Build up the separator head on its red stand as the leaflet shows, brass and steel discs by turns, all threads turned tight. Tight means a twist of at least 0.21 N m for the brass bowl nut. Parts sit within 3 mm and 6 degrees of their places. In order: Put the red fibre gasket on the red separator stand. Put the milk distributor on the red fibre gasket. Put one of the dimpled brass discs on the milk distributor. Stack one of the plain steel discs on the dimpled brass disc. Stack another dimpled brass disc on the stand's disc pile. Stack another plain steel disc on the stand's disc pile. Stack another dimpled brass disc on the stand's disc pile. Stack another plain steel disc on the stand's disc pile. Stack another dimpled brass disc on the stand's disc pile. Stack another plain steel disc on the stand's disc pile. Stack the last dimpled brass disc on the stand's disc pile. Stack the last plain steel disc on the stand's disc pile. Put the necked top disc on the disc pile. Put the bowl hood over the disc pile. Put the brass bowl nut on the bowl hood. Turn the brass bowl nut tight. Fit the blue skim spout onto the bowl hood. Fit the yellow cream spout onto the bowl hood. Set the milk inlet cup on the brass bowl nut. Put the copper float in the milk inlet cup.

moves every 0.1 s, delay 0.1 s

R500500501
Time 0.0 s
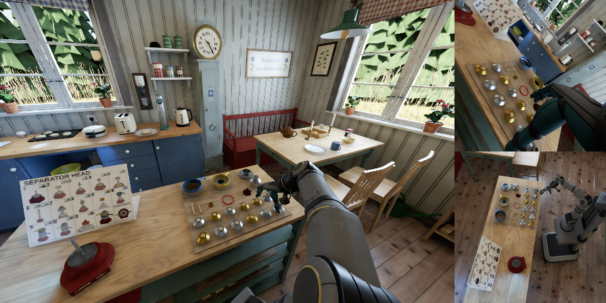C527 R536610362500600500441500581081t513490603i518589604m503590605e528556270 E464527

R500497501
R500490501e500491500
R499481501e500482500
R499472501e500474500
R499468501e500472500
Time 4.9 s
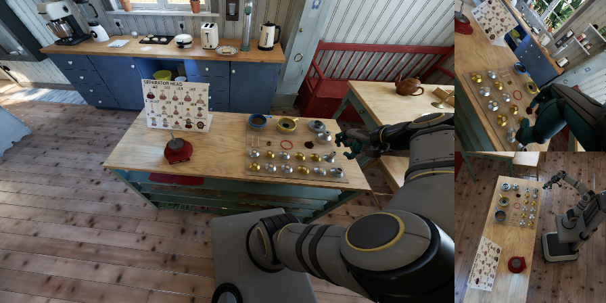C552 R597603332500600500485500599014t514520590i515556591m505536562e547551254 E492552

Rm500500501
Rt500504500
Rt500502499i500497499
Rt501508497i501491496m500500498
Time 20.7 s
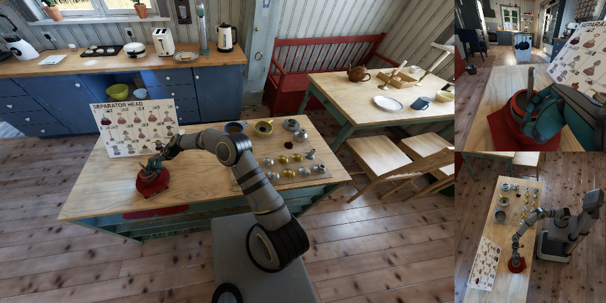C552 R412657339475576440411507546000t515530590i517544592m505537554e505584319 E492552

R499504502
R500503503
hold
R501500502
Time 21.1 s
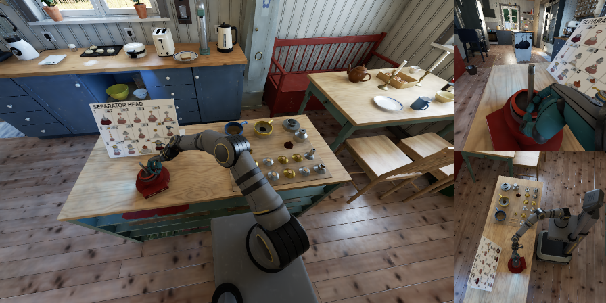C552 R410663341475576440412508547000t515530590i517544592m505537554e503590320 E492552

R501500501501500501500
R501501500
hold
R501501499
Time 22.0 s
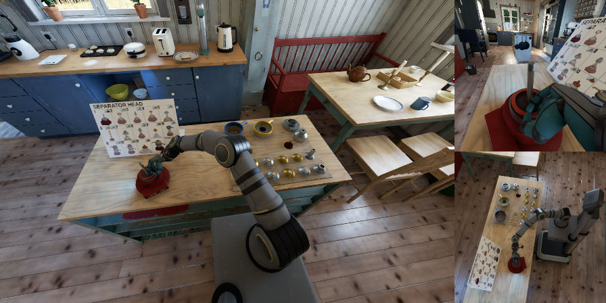C552 R411659340475576441411507546000t515530590i517544592m505537554e505586319 E492552

Rt501502500i500498499
Rt499500500i500499500
Rt500499500i500501500
Rt500498500i500502500
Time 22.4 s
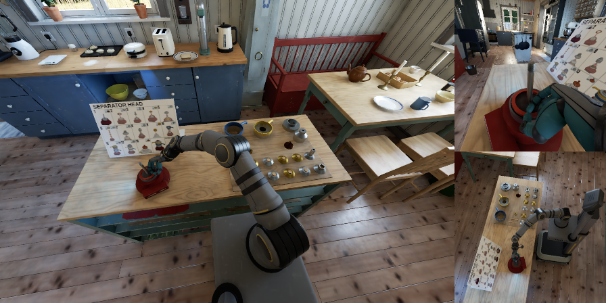C552 R411659340475576441411507546000t514530591i516544592m505537554e505586319 E492552

Rt500497500i500504500
Rt500494500i499509500m500499504
Rt500496500m500500505
Rt500498500m500500505
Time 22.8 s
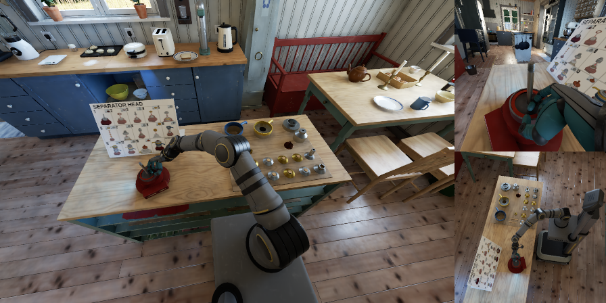C552 R411659340475576441411507546006t514525590i516551592m505537557e505586319 E492552

Ri499501499m500500504
Rm500500503
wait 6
R501495501
R502488503
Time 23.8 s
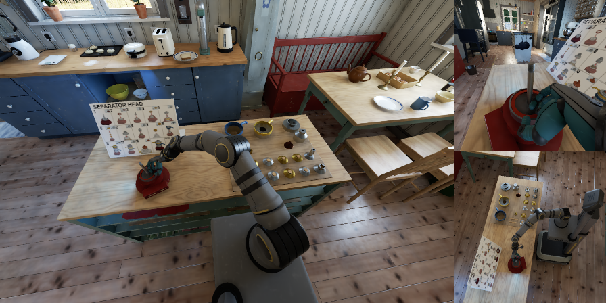C552 R411659340475576441411507546008t514525590i515554591m505537562e505586319 E492552

R504477504
R506465504e504478492
R508454503
R509444503
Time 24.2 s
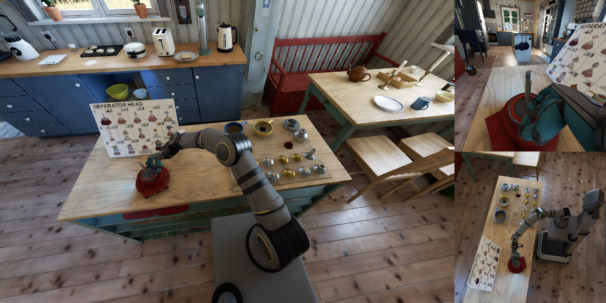C552 R411658342474576441412507547008t514525590i515554591m505537562e504587319 E492552

R508442502
R508448502
R506462501500500500500
hold
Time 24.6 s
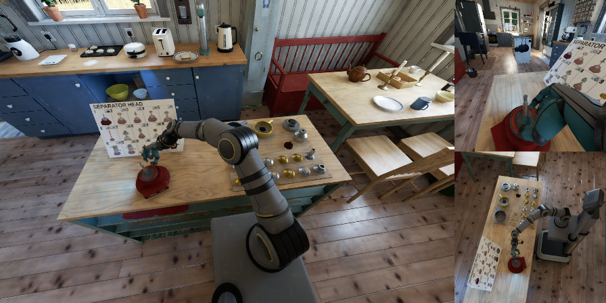C553 R413641342475577441412506546008t514525590i515554591m505537562e507577314 E492552

R502491501
hold
hold
hold
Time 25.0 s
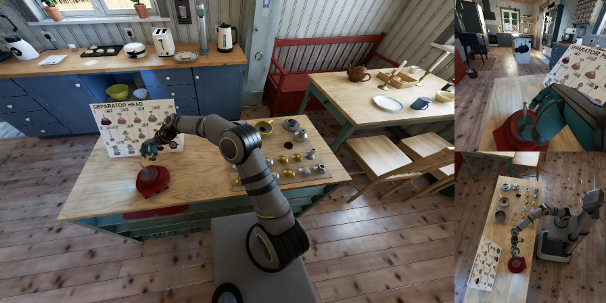C553 R414635342475577441412506546008t514525590i515554591m505537562e508575313 E492552

Ri500500501
Rt500498503i500503504m500500504
Rt500489511i498515512m499503518
Rt501478514i502526513m499521536
Rt500471509i503527507m499541536
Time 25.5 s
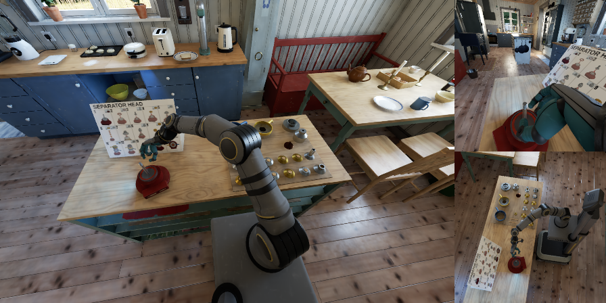C553 R414635342475577441412506546014t514521595i514559598m505536569e508575313 E492552

Rt499477503i503518501m501548523
Rt498487499i504506499
Rt498494498i503504499m501517500
Rt499498499
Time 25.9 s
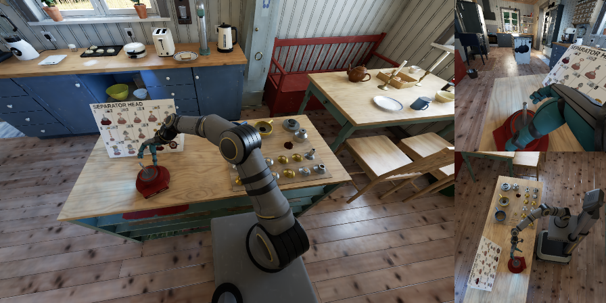C553 R414635342475577441411506546081t513491604i518586605m505586606e508575313 E492552

R503499500t500503501i501496501m500498500
R509497501501501500500t500509501i501488501m500490500
R519495503501503499500t500514501i500486501m500488500
R536495507502505497500t500513500i500489500m500488500
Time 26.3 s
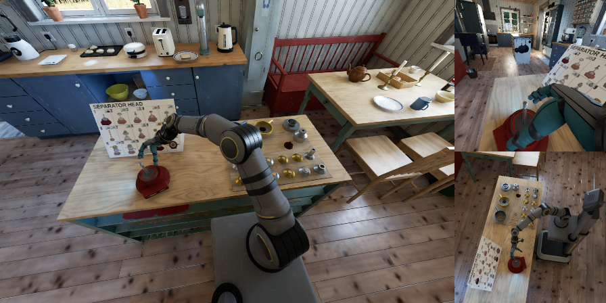C552 R421635347474577442412506547072t513496605i520579606m505582605e514574317 E492552

R551497509503507496500t500510500i500489500m500488500
R564500511504509495500t500511500i500489500m500488500
R570502512504510494500t500511500i500490500m500488500
R573504512504510493500t500505500i500499500m500499500
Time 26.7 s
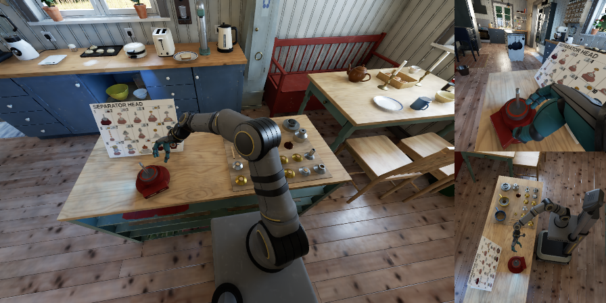C552 R436634350472580447417508555043t513511605i520565606m505567605e523566314 E492552

R573505512503510493500t500499500i500498500m500499500
R573506512503510493500t500503500i500498500m500497500
R574507513504510494500t500503499i500496499m500497499
R574507513504510494500t500502500i500499500m500498500
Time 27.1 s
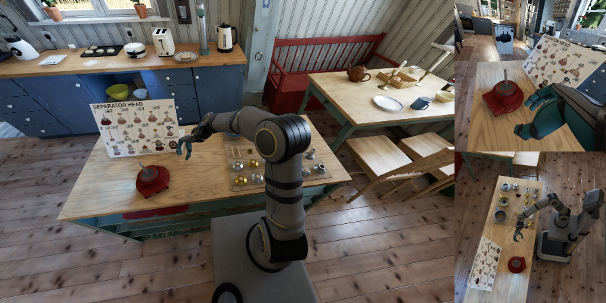C553 R454637350473584453424511564035t513515605i520562606m505563605e528558302 E492552

R574508513504510494500t500502500i500499500m500499500
R573508512504511493500t500506500i500497500m500497500
R572508512504511493500t500501500i500499500m500499500
R572508513504511493500i500501500
